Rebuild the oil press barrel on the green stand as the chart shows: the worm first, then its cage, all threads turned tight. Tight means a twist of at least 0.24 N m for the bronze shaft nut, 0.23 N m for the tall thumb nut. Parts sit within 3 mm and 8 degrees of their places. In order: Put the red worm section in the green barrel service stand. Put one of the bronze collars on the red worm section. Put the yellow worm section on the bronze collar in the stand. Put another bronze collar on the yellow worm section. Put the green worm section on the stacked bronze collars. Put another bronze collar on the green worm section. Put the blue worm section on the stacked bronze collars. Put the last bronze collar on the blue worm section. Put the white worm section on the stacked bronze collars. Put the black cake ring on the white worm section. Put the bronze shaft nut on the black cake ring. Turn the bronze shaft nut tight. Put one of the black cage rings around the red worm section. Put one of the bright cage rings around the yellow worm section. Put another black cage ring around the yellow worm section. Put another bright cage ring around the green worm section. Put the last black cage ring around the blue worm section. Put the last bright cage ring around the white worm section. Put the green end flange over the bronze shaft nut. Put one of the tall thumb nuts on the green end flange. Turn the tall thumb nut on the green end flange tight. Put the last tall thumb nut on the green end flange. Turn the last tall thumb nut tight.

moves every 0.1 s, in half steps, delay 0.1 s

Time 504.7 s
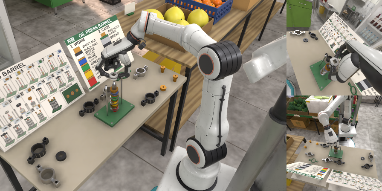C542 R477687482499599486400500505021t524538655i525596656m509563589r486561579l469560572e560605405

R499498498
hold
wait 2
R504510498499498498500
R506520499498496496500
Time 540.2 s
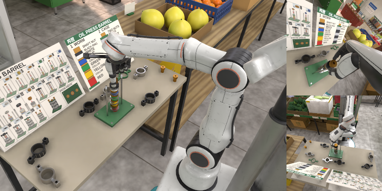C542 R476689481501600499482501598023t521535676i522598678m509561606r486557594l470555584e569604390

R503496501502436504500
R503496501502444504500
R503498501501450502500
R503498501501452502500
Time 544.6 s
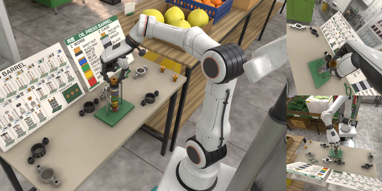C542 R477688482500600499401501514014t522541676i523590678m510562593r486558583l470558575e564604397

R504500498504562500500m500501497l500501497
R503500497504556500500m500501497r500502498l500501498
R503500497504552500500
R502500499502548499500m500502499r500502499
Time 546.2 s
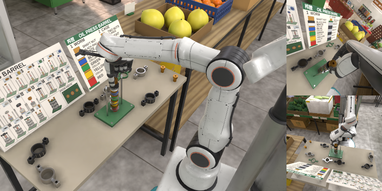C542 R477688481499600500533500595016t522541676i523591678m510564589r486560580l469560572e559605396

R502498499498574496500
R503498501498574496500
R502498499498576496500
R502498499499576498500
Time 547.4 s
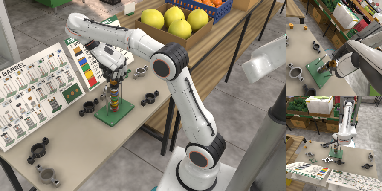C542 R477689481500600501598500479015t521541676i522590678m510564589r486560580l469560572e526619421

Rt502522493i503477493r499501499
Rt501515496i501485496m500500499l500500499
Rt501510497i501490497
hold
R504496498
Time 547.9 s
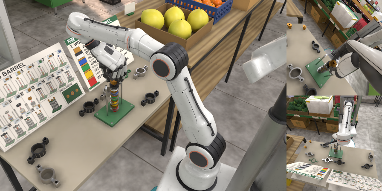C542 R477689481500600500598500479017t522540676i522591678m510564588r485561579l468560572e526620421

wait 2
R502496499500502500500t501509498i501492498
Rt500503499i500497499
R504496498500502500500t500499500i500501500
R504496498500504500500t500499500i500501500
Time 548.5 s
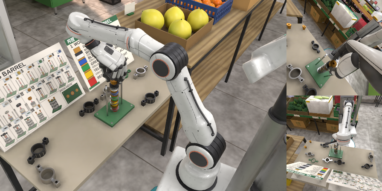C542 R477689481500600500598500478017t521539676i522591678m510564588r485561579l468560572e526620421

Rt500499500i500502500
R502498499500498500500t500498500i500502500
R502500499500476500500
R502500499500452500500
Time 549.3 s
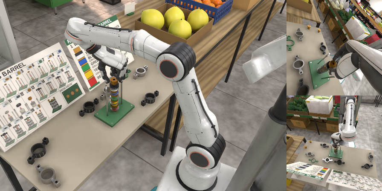C542 R477688481501600499596500527022t521536676i521597678m509561597r486559585l469557577e535612411

R502496499503424501500m500501506r500497505
R502498499501424502500m500500503l501501504
R502498499501424502500m500501503r500500503
R502496499503426501500r500501502l501500502
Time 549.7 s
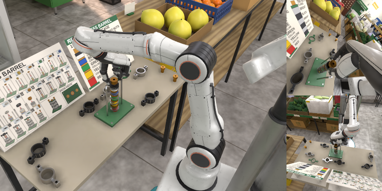C542 R477689482501600499566500575023t521535676i521598678m509561603r486555591l469556583e549607402

R501496497503424501500r500501502l501499502
R503498497502424504500m500500501r500501502
R504498498500426504500
R502496499502426504500
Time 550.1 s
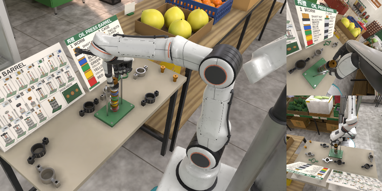C542 R477689481502600499522500598023t521535676i521598678m509562605r486556593l470555585e561604395

R502498499502428504500
R504498498499430503500
R502498499501438502500
R503496501502444504500
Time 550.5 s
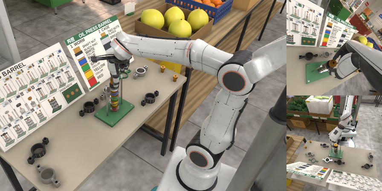C542 R477689481502600499463501593023t521535676i521598678m509562605r486557594l470555585e572604388

R503498501500450504500
R503498501500454504500
R500500500499454503500
R500498500499454503500
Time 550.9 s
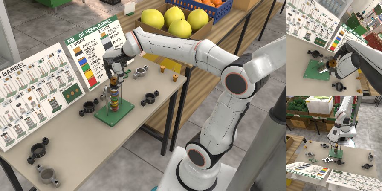C542 R477688481501600500435501576023t521535676i521598678m509562605r486557594l470555585e572605386

R501498502499454503500
R503498501499452503500
R500500500499448503500
R500500500498444501500
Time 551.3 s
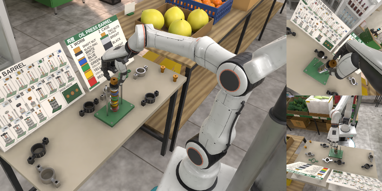C542 R477688481501600501410500544023t521535676i521598678m509562605r486557594l470555585e568604390

R500498500498440501500
R500498500498434501500
R500500500496428502500
R500500500496426500500
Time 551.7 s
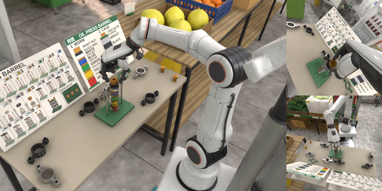C542 R477688481501600502400500505023t521535676i521598678m509562605r486557594l470555585e563604397

R501500502497424499500
R500498500497424499500
R502500499495428498500
R502500499495438498500
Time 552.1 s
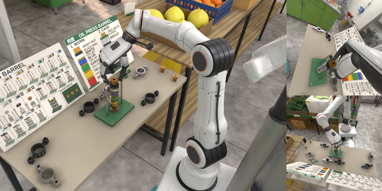C542 R477688481499600502417501445023t521535676i521598678m509562605r486557594l470555585e552609416

R500500500497454497500
R499498498497476499500
hold
hold
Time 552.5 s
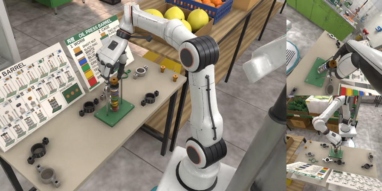C542 R477688481499600501435500424023t521535676i521598678m509562605r486557594l470555585e548611422

R502500499499500498500
hold
hold
hold
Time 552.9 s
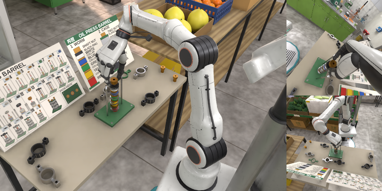C542 R477688481500600500435500424023t521535676i521598678m509562605r486557594l470555585e548612422

R502498499500502500500i500499500
Rt500504500i500496500
R502498499500502500500
R501500497500502500500i500496500
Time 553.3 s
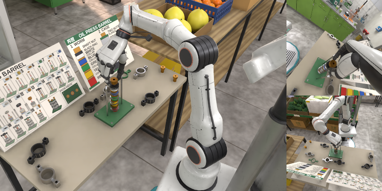C542 R477688481500600500434500425019t521538676i521595678m509562605r486557594l470555585e548612422

R501500497500504500500t500503500i500496500
R501498497500506500500i500495500
R502496499500520500500t500498500i500495500
R502498499501538502500t501500500i500499500
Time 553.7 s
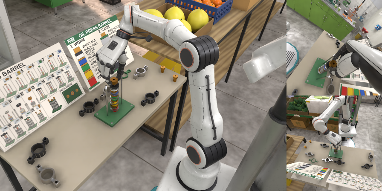C542 R477688481501600500429500430016t521539676i522592678m509562605r486557594l470555585e549611420

R502498499501556502500t501510498i501490497m500500498r500501498l500501498
R502498499503568501500t502521495i503480494m500499495r500500496l501500496
R502498499503574501500t502527492i504474491r500500496l501500496
R502498499503576501500m500500495r500500496l501501496
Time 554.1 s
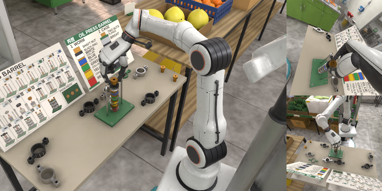C542 R477689481501600499404501471013t521541676i522590678m509561601r486557590l470555581e557606408

R504498498503574503500t502527492i504474491m500500495r500500496l501501496
R504498498503572503500r500500496
R502498499503566501500t503526492m500500496r499501496l500501497
R502498499504562500500m500500496r499501496l500501497
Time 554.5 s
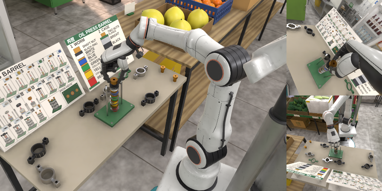C542 R477689481500600498403501523013t521542676i521590678m510561596r486557585l470557577e565604394

R504498498504556500500m500500496r499501496l500501497
R504498498504552500500m500501496r500501497l500501497
R502498499502550499500
R502498499502548499500m500502498r500502498l500501498
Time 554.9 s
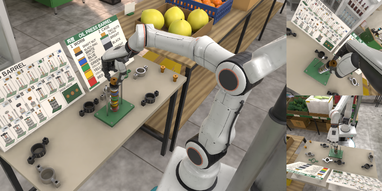C542 R477689481500600499420501560013t522542676i521591678m510562590r486558581l469558573e570604387

R504498498502546499500
R504498498502544499500
R504498498502546499500t502525492r499502499
R504498498501550497500
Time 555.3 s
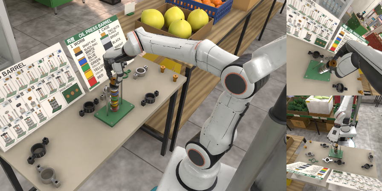C542 R477689481499600499444500583014t522542676i521591678m510564589r486560580l469559572e573605386

R502498499501554497500
R502498499501562497500
R504498500501570497500
R503498501501574497500
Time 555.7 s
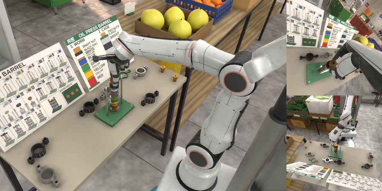C542 R477689481499600500487500599014t523542676i521590678m510564589r486561579l469559572e570604390

R502498499501574497500
R502498499500574496500t499526492
R503496501498576496500
R503496501499576498500
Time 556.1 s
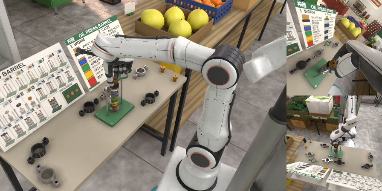C542 R477689481499600500542500591014t523542676i521590678m510564589r486561579l469559572e556605398

R503498501499574498500
R504496500498574496500
R504496500497574497500
R504496500497576499500
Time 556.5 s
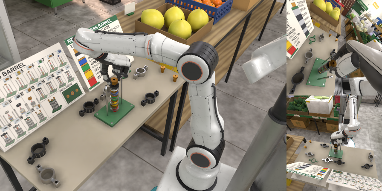C542 R477689481500600501584500554014t522541676i522590678m510564589r486561579l469559572e541609407

R504496500497574499500
R504496498497574499500
R502496499497572499500
R502496499497562499500
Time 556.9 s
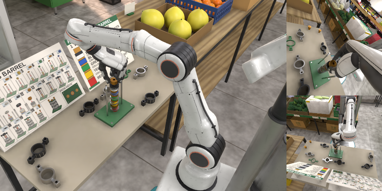C542 R477689481500600501600500507014t522541676i522590678m510564589r486561579l469559572e532615414

R502496499498548501500
R504498498498526501500
R504496498
hold
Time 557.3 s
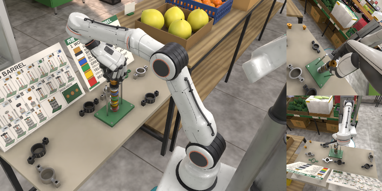C542 R477689481500600500598500478014t521541676i522590678m510564589r486561579l469559572e526620421

hold
R504496498500500500500t501518495i503482495
R504496498500502500500t500504499i501496499
Rt500499500i500501500
R504496498500502500500t500499500i500501500
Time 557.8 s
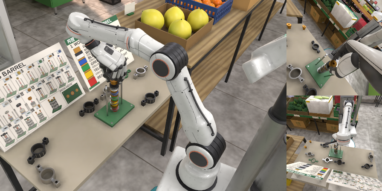C542 R477689481500600500597500477016t521540677i522591678m510564589r486561579l469559572e526620422

R502498499500502500500t500499500i500502500
R502500499500498500500t500499500i500502500
R502500499500476500500t500496500i499505500m500500503r500499502l500499502
R502498499500452500500t501496500m499500506r501495505l501496504
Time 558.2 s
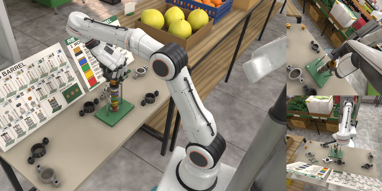C542 R477689481500600500598500479020t521538677i522593678m510564590r486561579l469559572e527619420

R503498497500436500500t501498500i500503500m499499505r500498508l501497507
R504498498500428500500m499499509r500499505l501499504
R502496499500424500500m500500506r500500503l501500503
R500496500503424501500m500502505r500500503l501500502
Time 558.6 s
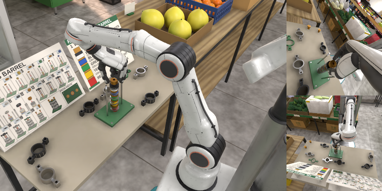C542 R478689481501600499596500527024t521535677i522598678m509562599r486558587l469556578e535613411

R502496499503424501500m500500503r500500503l500500502
R502498499501424502500m500500503r500500503l500500502
R502498499501422502500m500500503r500500503l500500502
R501496497501422502500m500500503r500500503l501500502
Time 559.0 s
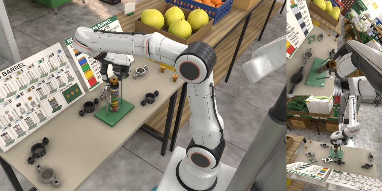C542 R477689482501600499566500575024t521535677i522598678m509562603r486557590l469556581e549607402

R503496497502424504500r500500503l501500503
R504498498502424504500m500499501
R502498499502426504500
R502496499502426504500
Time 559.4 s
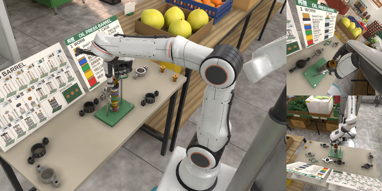C542 R477689481501600499515501599024t521535677i522598678m509562605r486557594l470556584e564604393

R502498499502428504500
R502498499502430504500
R502498499502438504500
R503496501502446504500
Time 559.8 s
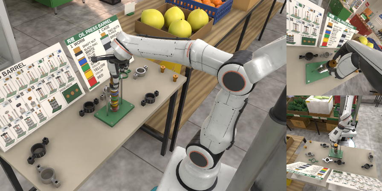C542 R477689481502600499468501595024t521535677i522598678m509562605r486557594l470556584e571604388

R503498501499450503500
R503498501499452503500
R500498500499454503500
R500498500499456503500
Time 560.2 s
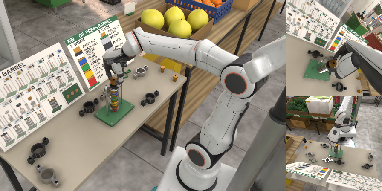C542 R477689481501600500431501572024t521535677i522598678m509562605r486557594l470556584e572604386

R502500499499454503500
R503500501499452503500
R501498502499450503500
R498498501499446503500
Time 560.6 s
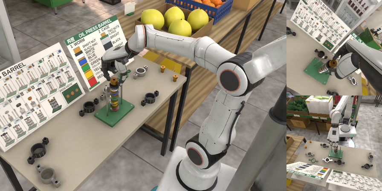C542 R477689481501600501410500544024t521535677i522598678m509562605r486557594l470556584e568604390

R500500500498440501500
R502500499498432501500
R500500500498426501500
R500498500496426500500
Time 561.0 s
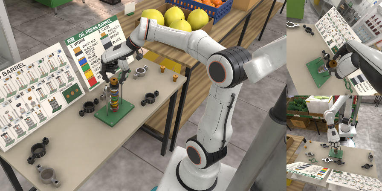C542 R477689481500600502400500499024t521535677i522598678m509562605r486557594l470556584e562605400

R501500502495424498500
R500500500497424499500
R500500500497426499500
R502498499497434497500
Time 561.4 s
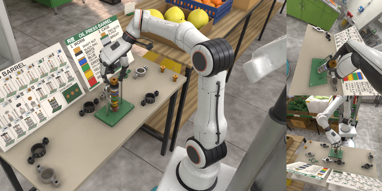C542 R477689481499600502416501445024t521535677i522598678m509562605r486557594l470556584e553609416

R500500500497448497500
R499500498497472497500
hold
hold
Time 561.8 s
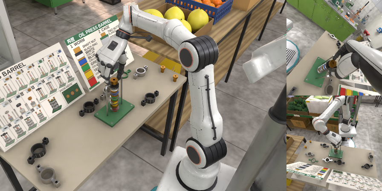C542 R477689481500600501437501422024t521535677i522598678m509562605r486557594l470556584e548612422

hold
Rt500501500i500499500
R502498499t500505500i500494500
hold
